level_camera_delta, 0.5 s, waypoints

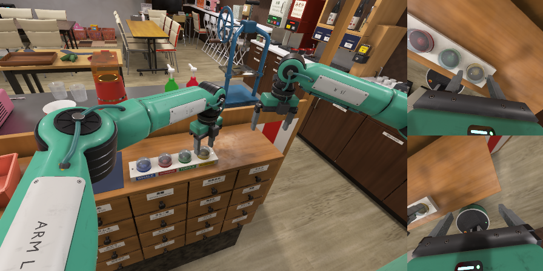R 268 374 561, 0 100 1, 99 0 11, 110. L 42 465 528, 0 100 1, 73 0 68, 58. Camera 525, 5 61 79, 100 -9 0

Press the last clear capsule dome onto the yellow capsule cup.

R500500499 L468422450500500500552
